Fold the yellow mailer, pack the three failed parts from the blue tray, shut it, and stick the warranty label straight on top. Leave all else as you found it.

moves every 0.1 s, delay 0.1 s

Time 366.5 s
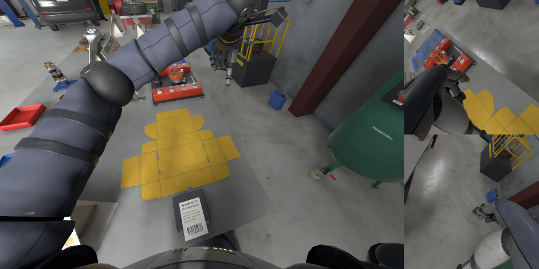C549 R617543303500600500501500600096t515488623i521606624m504606625r487607622l472604602e624521204 L520556369500600500499500400072t515512623i515395624m506455586r489459584l478457590e450538317 E500549

Lm500500495r500500498l500499493
Lm500500496r500500498l500500498
Ll500500498
Ll500500498
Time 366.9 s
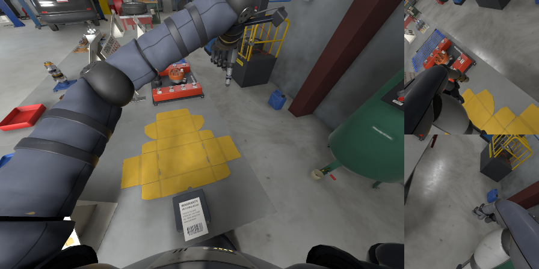C549 R617543303500600500501500600096t515488623i521606624m504606625r487607622l472604602e624521204 L520556369500600500499500400072t515512623i515395624m506456575r490460568l479461561e450538317 E500549

Lr500500498
Rm500498500
Ri498500500m500481499r500489501l500498501
Ri496500500m500456485r500458494l502476507
Ri495500500m502444462r502436467l506446496
Rm502458456r503448447l507438468
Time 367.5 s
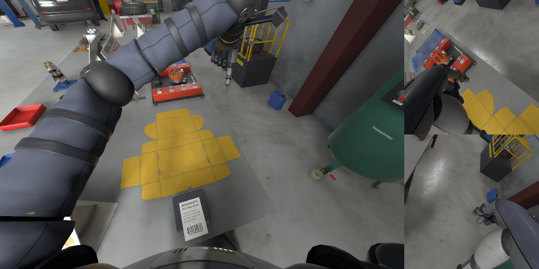C549 R617543303500600500501500600093t515488623i519606624m504585623r487591622l472598605e624521204 L520556369500600500499500400072t515512623i515395624m506457574r490460566l479461560e450538317 E500549

Ri498500500m502481468r502475456l504461454
Rl502488463
Rm500499494l500501483
Rm500500495r500501495l501501494
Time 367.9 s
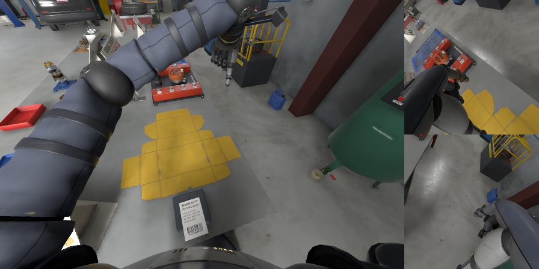C549 R617543303500600500501500600072t515488623i516605624m506543579r490539571l478538566e624521204 L520556369500600500499500400072t515512623i515395624m506457574r490460566l479461560e450538317 E500549

Rl500500498
hold
hold
hold
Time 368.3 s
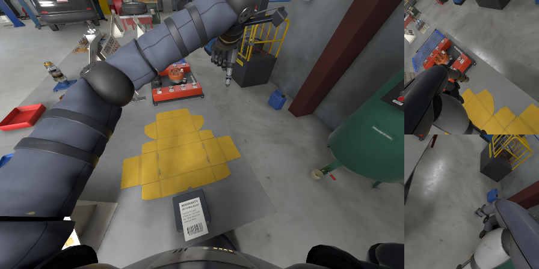C549 R617543303500600500501500600072t515488623i516605624m506543574r490540566l478539560e624521204 L520556369500600500499500400072t515512623i515395624m506457574r490460566l479461560e450538317 E500549

L499499501501501500500
L498496503503503501500
L497492506505506502500
L495488509508509503500e489493499
L493484511511512504500e485491499
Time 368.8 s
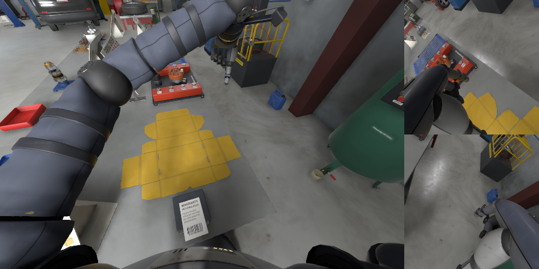C549 R617543303500600500501500600072t515488623i516605624m506543574r490540566l478539560e624521204 L520554370499600504494504400072t515512623i515395624m506457574r490460566l479461560e448537317 E500549

L491480512514515505500e479489498
L490477513516517507500e477489497
L489473513519520509500e474488496
L488469512521522512500e471487494
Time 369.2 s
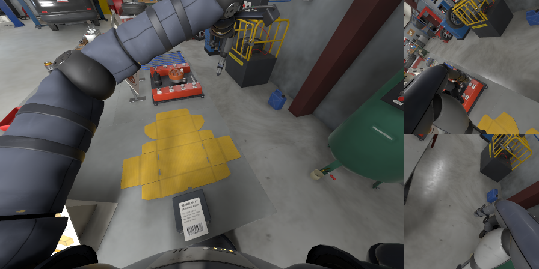C549 R617543303500600500501500600072t515488623i516605624m506543574r490540566l478539560e624521204 L516546376493597525472522407072t515512623i515395624m506457574r490460566l479461560e440532316 E500549

L486466510524522514500e469485492
L486466509526522515500e468486491
L488467508527519513500e467488489
L492470507528516507500e470491489
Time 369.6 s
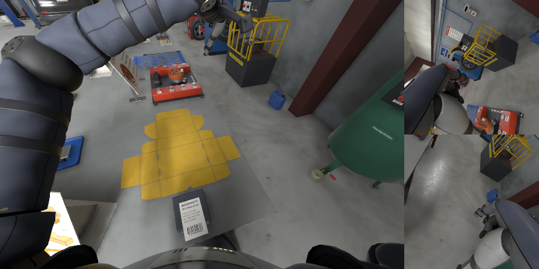C549 R617543303500600500501500600072t515488623i516605624m506543574r490540566l478539560e624521204 L511531383489579560438542434072t515512623i515395624m506457574r490460566l479461560e427526313 E500549

L496476505527514502500e472496490
L498484501524515499500e472498490
L497496498519515496500e472501490
L494510497512514493500e473505490
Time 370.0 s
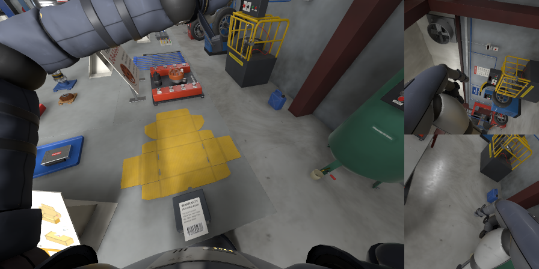C549 R617543303500600500501500600072t515488623i516605624m506543574r490540566l478539560e624521204 L509519386502549587424557470072t515512623i515395624m506457574r490460566l479461560e415523308 E500549

L491522495505514492500e474507490
L491531491499515494500e475509490
L491539487495516497500e476509490
L489548482491516499500e477509489
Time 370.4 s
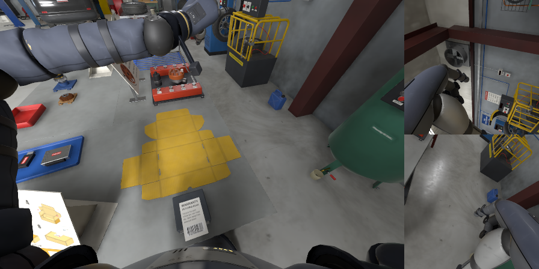C549 R617543303500600500501500600072t515488623i516605624m506543574r490540566l478539560e624521204 L507527383526539589426567492072t515512623i515395624m506457574r490460566l479461560e404526304 E500549

L486555478487515502500e477509488
L482561475484514505500e478509487
L478565473481512507500e479507486
L475567471479509509500
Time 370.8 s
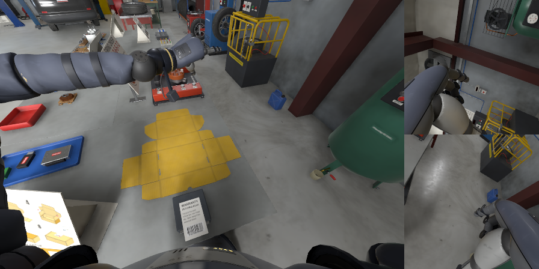C549 R617543303500600500501500600072t515488623i516605624m506543574r490540566l478539560e624521204 L501551373543554573423564498072t515512623i515395624m506457574r490460566l479461560e393530299 E500549

L471566469478507511500
L468565468477504512500e483507486
L465561469478501513500e485507487
L463558470479499513500e486506487
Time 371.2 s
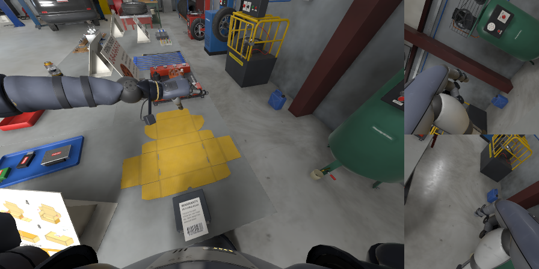C549 R617543303500600500501500600072t515488623i516605624m506543574r490540566l478539560e624521204 L489581359539580546414549488072t515512623i515395624m506457574r490460566l479461560e385534293 E500549

L464552470480497513500e488505488
L465546471481496512500e488506488
L467539474484495512500e491505490
L470534477486495511500e492504491
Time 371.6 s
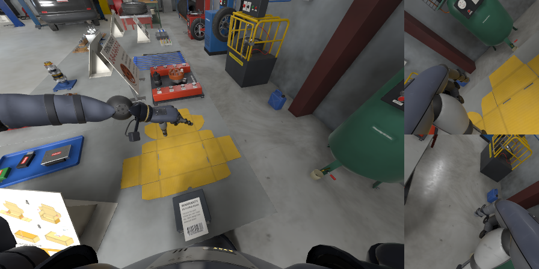C549 R617543303500600500501500600072t515488623i516605624m506543574r490540566l478539560e624521204 L472605345521595521407526474072t515512623i515395624m506457574r490460566l479461560e379537287 E500549

L474528480489495510500e493504492
L478523483491495508500e494503493
L482518486493496507500e496502495
L487512490495497505500
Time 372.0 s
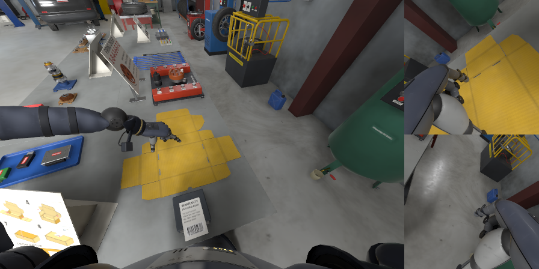C549 R617543303500600500501500600072t515488623i516605624m506543574r490540566l478539560e624521204 L459619335506600506407507463072t515512623i515395624m506457574r490460566l479461560e375539283 E500549

L491507494497498503500
L496503497498499502500
hold
hold
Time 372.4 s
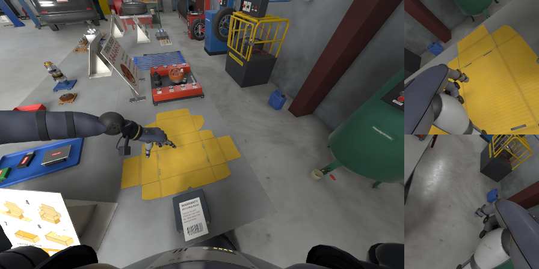C549 R617543303500600500501500600072t515488623i516605624m506543574r490540566l478539560e624521204 L455622332500600500408500460072t515512623i515395624m506457574r490460566l479461560e375539282 E500549

hold
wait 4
R500501501
R500504503500498501500
R500509506500497503500
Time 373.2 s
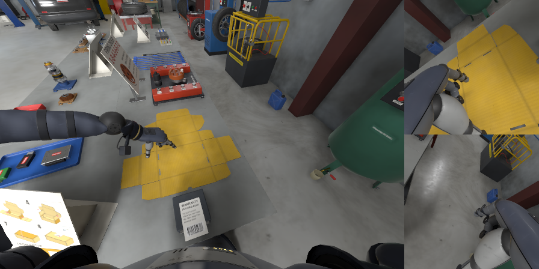C549 R617543303500600500501500600072t515488623i516605624m506543574r490540566l478539560e624521204 L455622332500600500408500460072t515512623i515395624m506457574r490460566l479461560e375539283 E500549

R500513510500496504500
R500517513500494504500e511516514 L500500500
R498521517500493505500e514522518
R495525520501492506500e514525521
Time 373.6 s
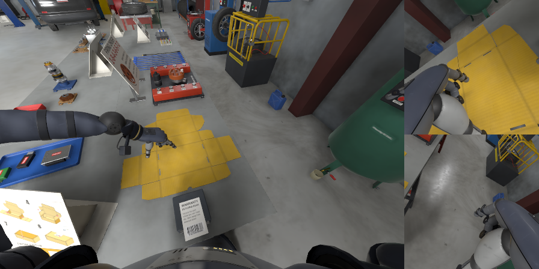C549 R617548307495600500494500600072t515488623i516605624m506543574r490540566l478539560e628526209 L455622332500600500408500460072t515512623i515395624m506457574r490460566l479461560e375539283 E500549

R491529523501490506500e513526524
R487532526500488506500e512526529
R482535529500487506500e511528534
R476537531500486506500e510533537
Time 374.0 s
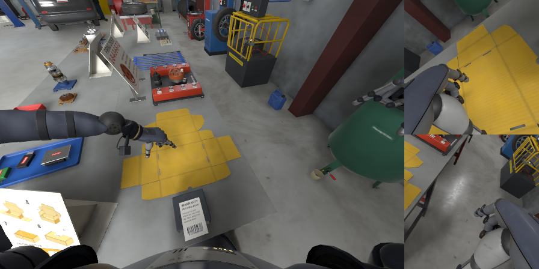C549 R613560317486599499480498598072t515488623i516605624m506543574r490540566l478539560e634537219 L455622332500600500408500460072t515512623i515395624m506457574r490460566l479461560e375539282 E500549

R468538532501484506500e506532541
R461539533501483506500
R454541532500482505500
R448539532501481503500e494528550
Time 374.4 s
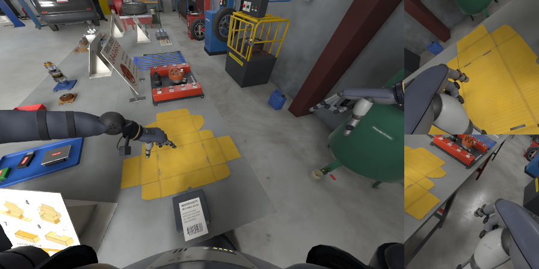C549 R599577331477597494457495590072t515488623i516606624m506543574r490540566l478539560e636551237 L455622332500600500408500460072t515512623i515395624m506457574r490460566l479461560e375539282 E500549

R441537529502480503500e488524552
R436533526503479502500e484521551
R432533521503478501500e479519552
R430530516504478499500e474516552
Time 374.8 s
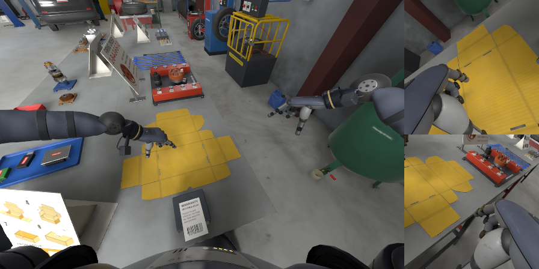C549 R574594344475596489432491573072t515488623i516606624m506543574r490540566l478539560e632563260 L455622332500600500408500460072t515512623i515395624m506457574r490460566l479461560e375539282 E500549

R429528511504478499500e472513547
R429525507505479498500e468510546
R432522502505479497500e466507542
R436520498506480497500e465504538
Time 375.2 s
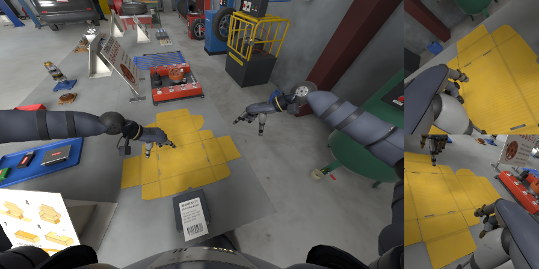C549 R544606350482597487412490546072t515488623i516606624m506543574r490540566l478539560e619568282 L455622332500600500408500460072t515512623i515395624m506457574r490460566l479461560e375539282 E500549

R440519495506481497500e465501534
R445517493506482496500e466498530
R451514492506483496500e467497526
R458513491506484497500e470497521
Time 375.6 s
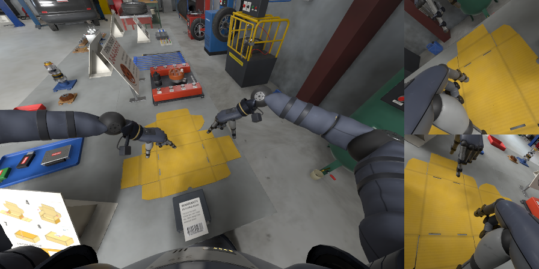C549 R518615349491599490402493517072t515488623i516606624m506543574r490540566l478539560e604569298 L455622332500600500408500460072t515512623i515395624m506457574r490460566l479461560e375539282 E500549

R464511490505486497500e473497517
R470509491504489497500e476496514
R476508492504491497500e481497510
R482506494504493498500e484498508
